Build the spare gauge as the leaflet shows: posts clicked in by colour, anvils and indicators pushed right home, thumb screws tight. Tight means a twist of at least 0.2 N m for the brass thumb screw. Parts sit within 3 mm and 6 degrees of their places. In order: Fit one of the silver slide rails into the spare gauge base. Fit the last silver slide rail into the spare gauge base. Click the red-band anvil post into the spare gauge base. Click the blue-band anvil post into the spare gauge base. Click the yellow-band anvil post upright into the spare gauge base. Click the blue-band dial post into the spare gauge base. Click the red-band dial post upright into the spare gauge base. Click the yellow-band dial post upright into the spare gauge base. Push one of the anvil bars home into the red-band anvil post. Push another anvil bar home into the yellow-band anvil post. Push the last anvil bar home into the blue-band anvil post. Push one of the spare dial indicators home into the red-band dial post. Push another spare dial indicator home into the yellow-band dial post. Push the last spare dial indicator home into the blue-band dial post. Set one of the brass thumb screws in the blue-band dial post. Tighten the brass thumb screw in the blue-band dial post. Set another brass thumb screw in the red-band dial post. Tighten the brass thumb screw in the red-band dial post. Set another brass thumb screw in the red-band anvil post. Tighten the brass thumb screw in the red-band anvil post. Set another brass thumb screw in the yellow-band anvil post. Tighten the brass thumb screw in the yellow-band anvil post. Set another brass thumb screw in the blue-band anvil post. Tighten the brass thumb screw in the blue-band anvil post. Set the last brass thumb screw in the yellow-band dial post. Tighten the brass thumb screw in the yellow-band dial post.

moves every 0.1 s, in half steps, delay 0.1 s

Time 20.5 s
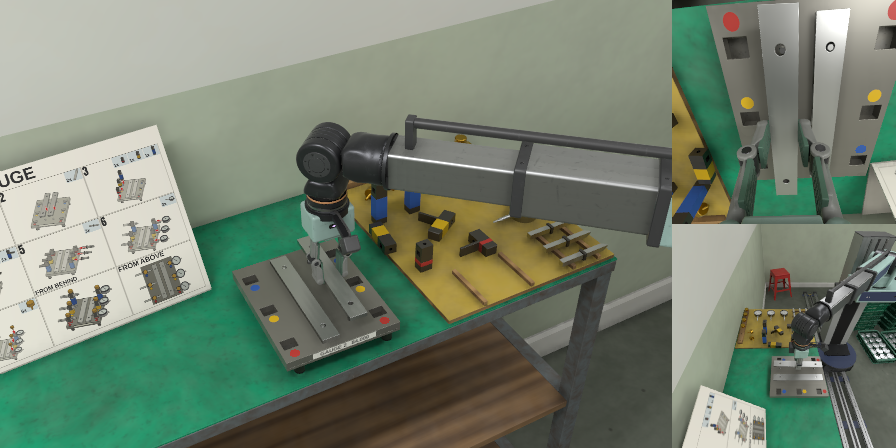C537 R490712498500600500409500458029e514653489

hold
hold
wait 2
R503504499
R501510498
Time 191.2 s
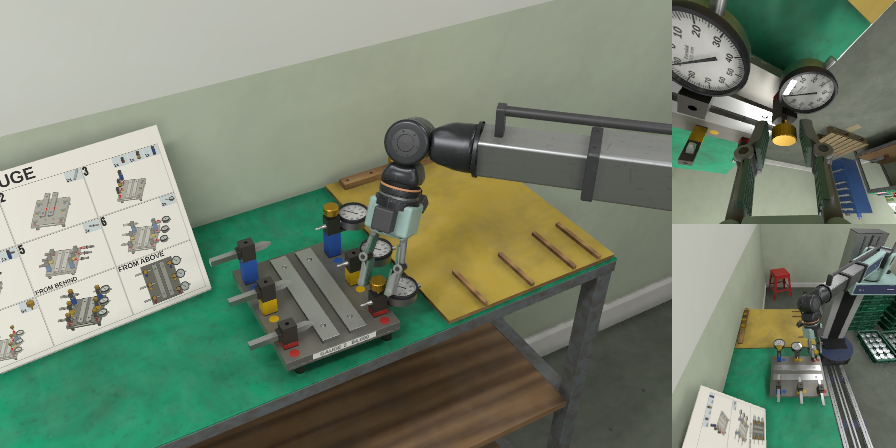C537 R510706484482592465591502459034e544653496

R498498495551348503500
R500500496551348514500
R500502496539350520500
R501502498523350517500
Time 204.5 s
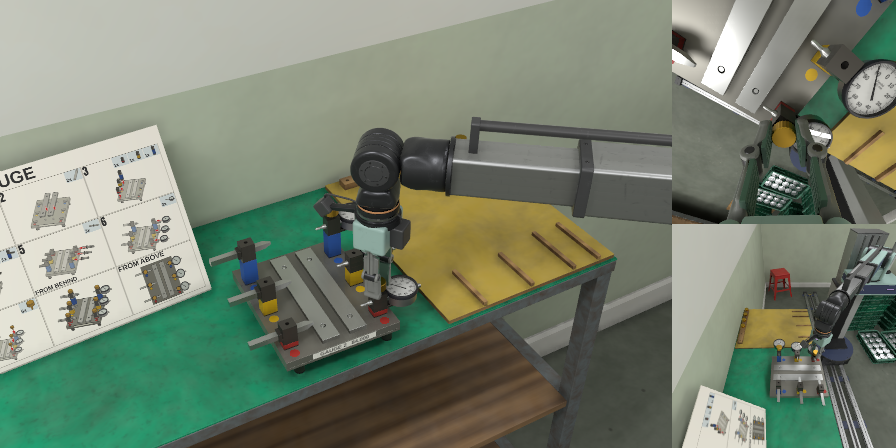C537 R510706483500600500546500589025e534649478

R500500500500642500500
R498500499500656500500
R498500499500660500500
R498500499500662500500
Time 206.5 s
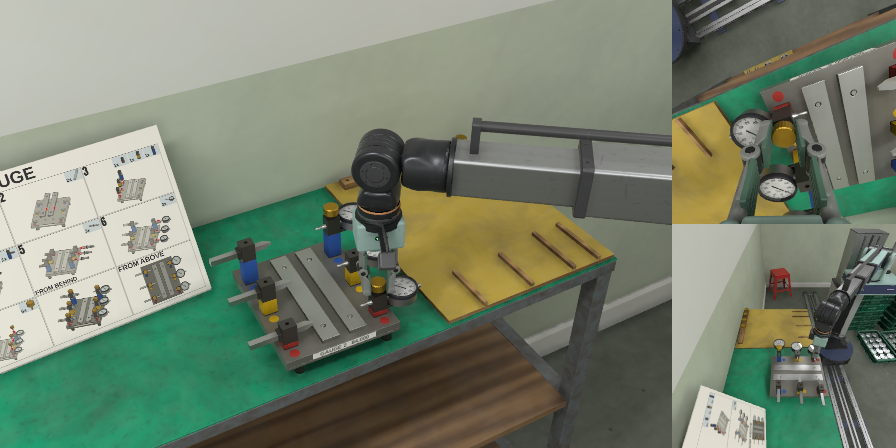C537 R510706483500600500400500499024e534649478

R498500499500662500500
R500500500499662502500
R500500500499662502500
R500500500499654502500
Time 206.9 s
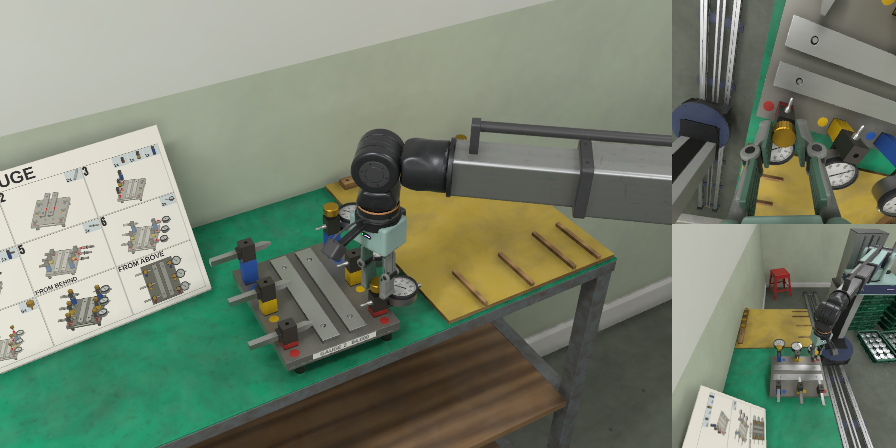C537 R510706483500600500437500577024e534649478

R498500499500612500500
R498500499500564500500
hold
hold
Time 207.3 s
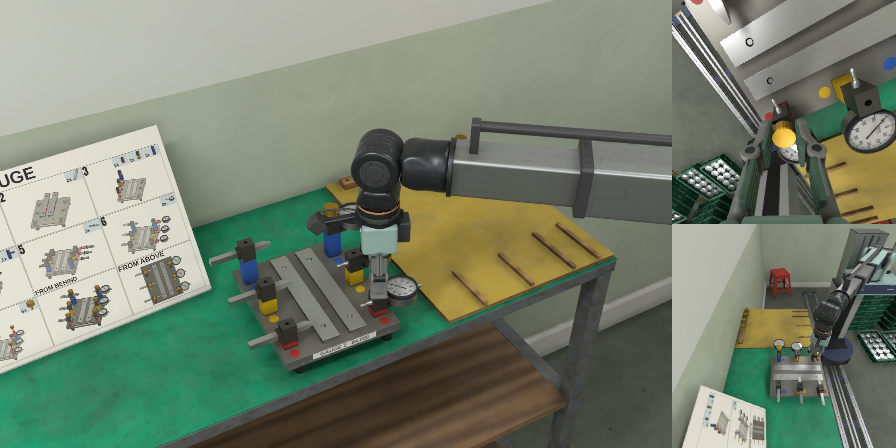C537 R510706483500600500500500600024e534649478

hold
hold
R500500500500486500510
R500500500500466500509
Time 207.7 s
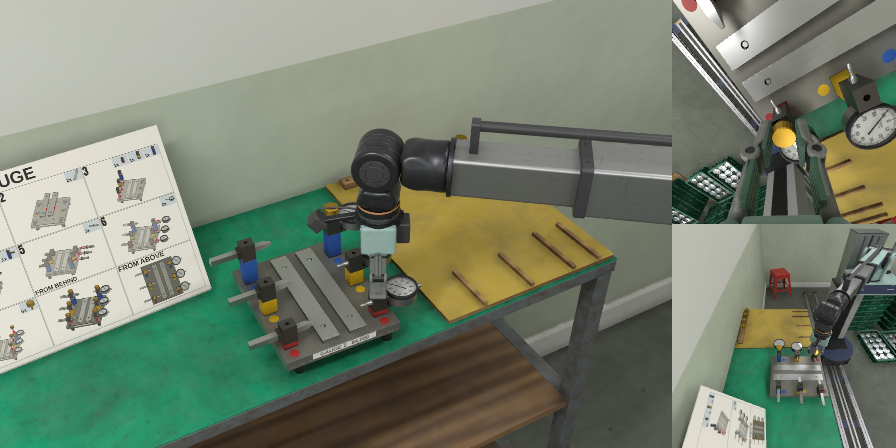C537 R510706483500600500504500600024e534649478

R500500500500424500500
R500500500500386500500
R500500500500356500500
R500500500500344500500
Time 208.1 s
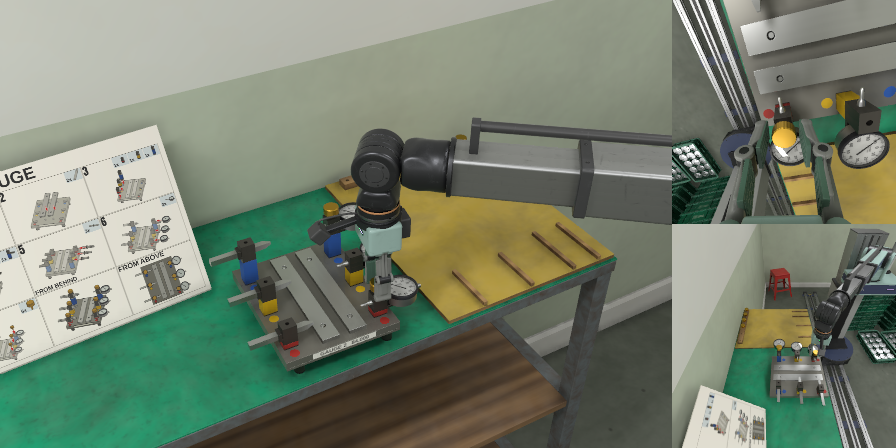C537 R510706483500600500463500593033e534649478

R500500500500340500500
R500500500500338500500
R500500500500338500500
R500500500500338500500
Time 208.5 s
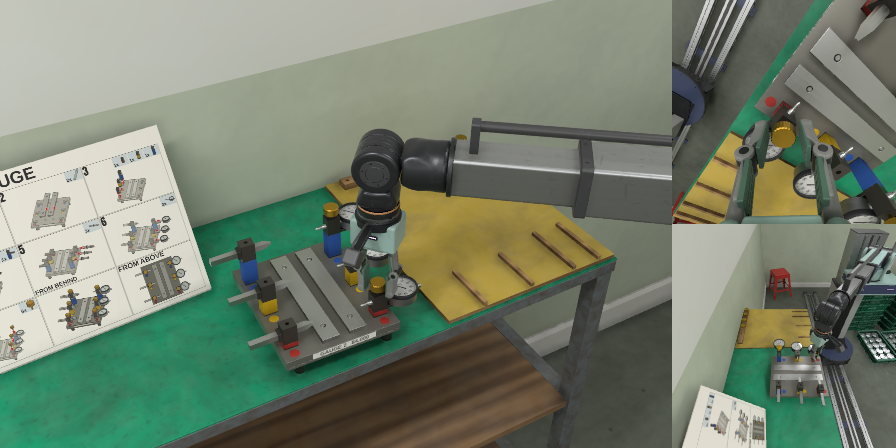C537 R510706483500600500405500530033e534649478

R500500500500338500500
R500500500500338500500
R500500500500338500500
R500500500500338500500
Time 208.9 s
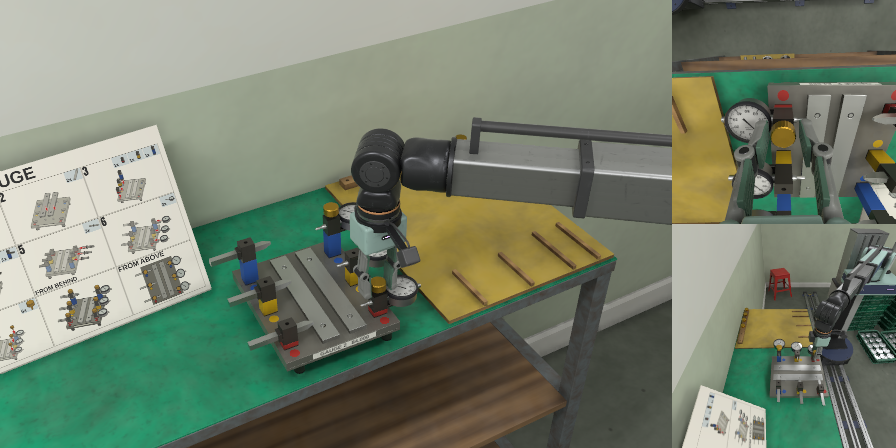C537 R510706483500600500417500444033e534649478

R500500500500338500500
R500500500500338500500
R500500500500338500500
R500500500500338500500
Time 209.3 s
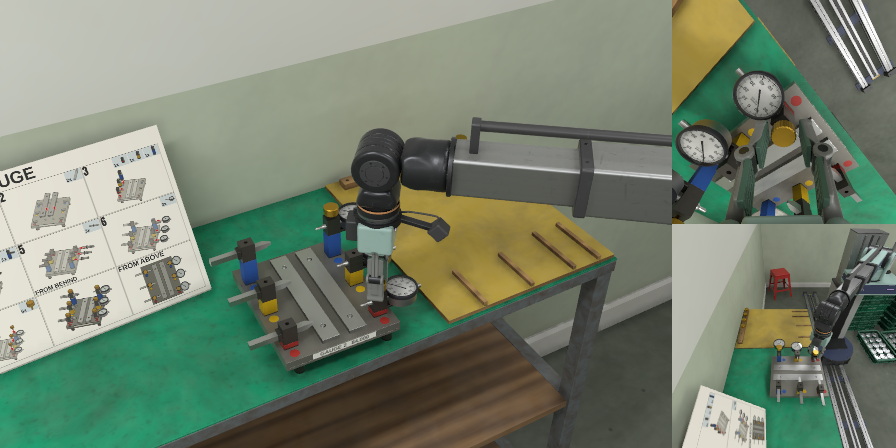C537 R510706483500600500491500400033e534649478

R500500500500338500500
R500500500502338501500
R500500500502338501500
R500500500502338501500
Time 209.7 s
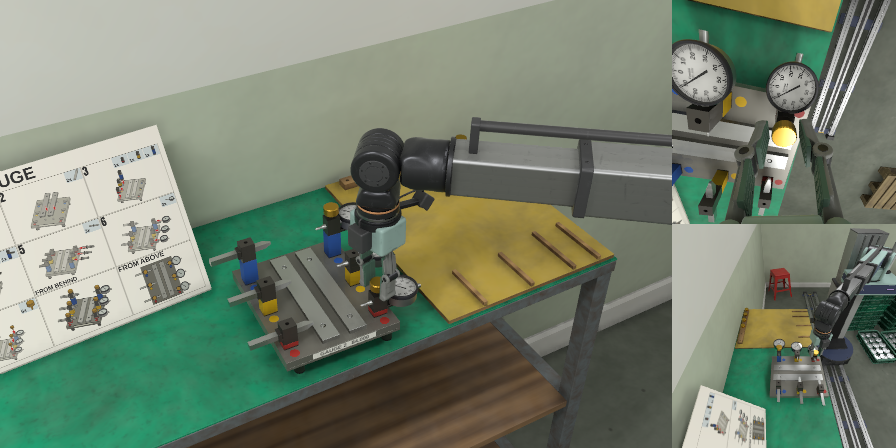C537 R510706483500600500572500431033e534649478

R500500500500338500500
R500500500500338500500
R500500500500338500500
R500500500500338500500
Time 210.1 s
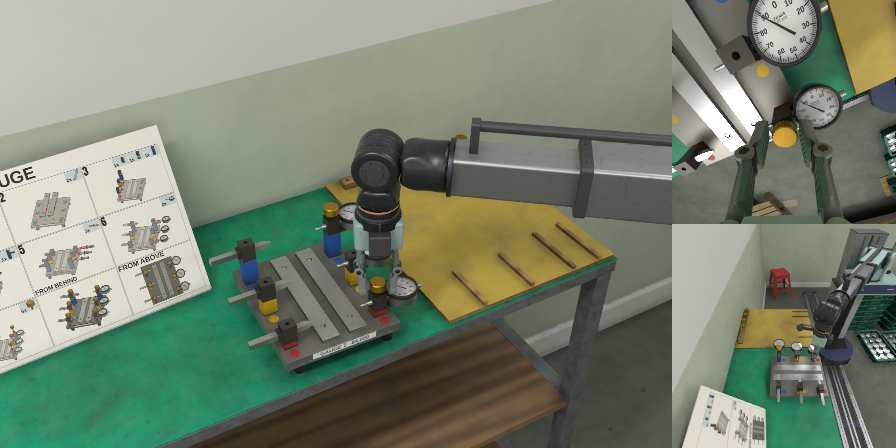C537 R510706483500600500599500513033e534649478

R500500500500338500500
R500500500500350500467
R500500500500402500500
R500500500500470500500
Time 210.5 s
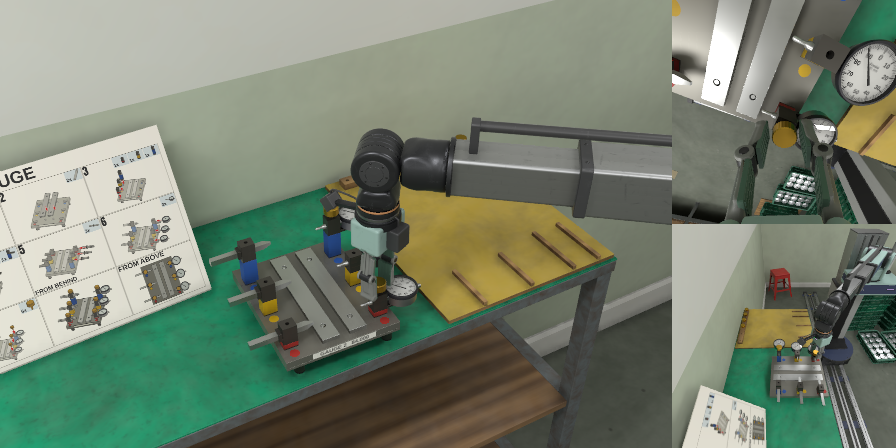C537 R510706483500600500554500584033e534649478

R500500500500548500500
R501500498500606500500
R501500498500642500500
R501500498500656500500
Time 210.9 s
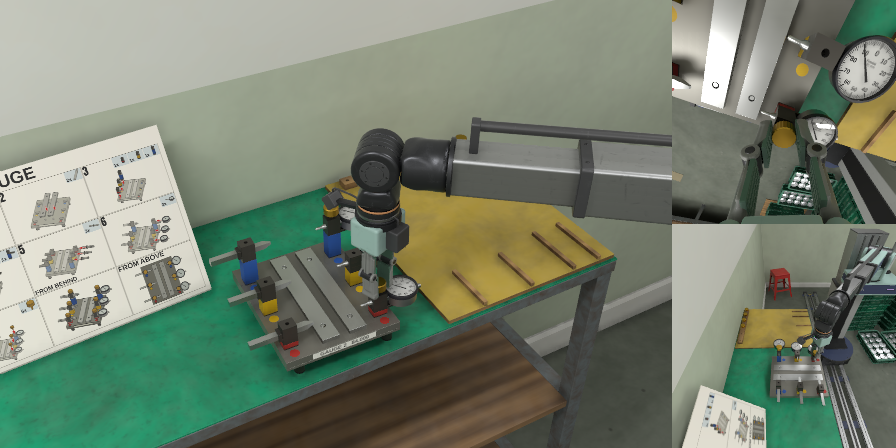C537 R510706484500600500572500569024e534649478

R501500498500660500500
R499500497500662500500
R499500497500662500500
R499500497500662500500
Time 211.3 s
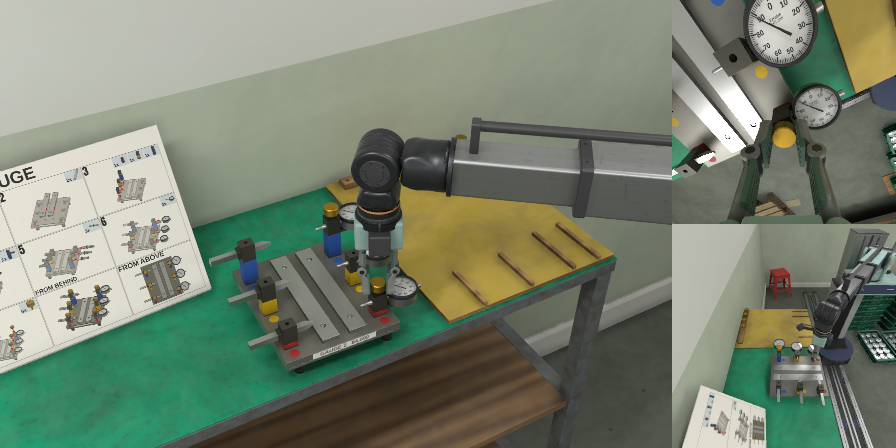C537 R510706484500600500599500488024e534649478

R498500499500662500500
R498500499500662500500
R498500499500662500500
R498500499500662500500
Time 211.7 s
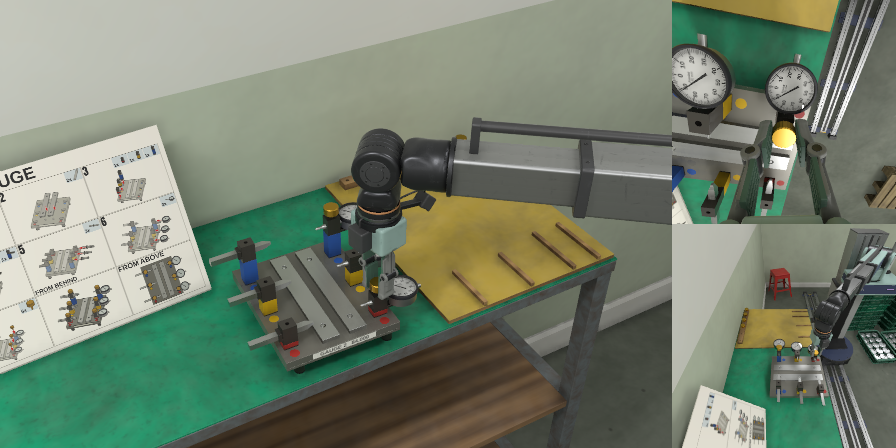C537 R510706483500600500553500415024e534649478

R498500499500662500500
R498500499500662500500
R498500499500662500500
R498500499500662500500
